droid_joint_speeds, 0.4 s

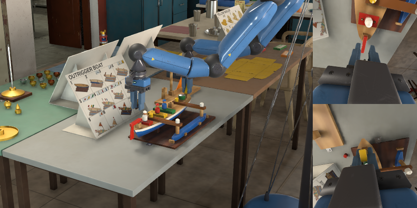R joints -37 30 68 -2 -99 128, 506 100 107, 1 -3 -100, -100 1 -1, 16. L joints 37 31 77 -1 -107 -127, 507 539 166, 0 3 -100, -100 0 0, 24. Torso joints 754. Base. Camera -560 2189 901, 48 -81 -35, -86 -51 0

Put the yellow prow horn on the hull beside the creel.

[0.00, 0.01, -0.01, 0.00, 0.01, 0.00, 0.69, 0.00, 0.00, -0.01, 0.00, 0.00, 0.00, 0.75, 0.000, 0.000, 0.000, 0.000]
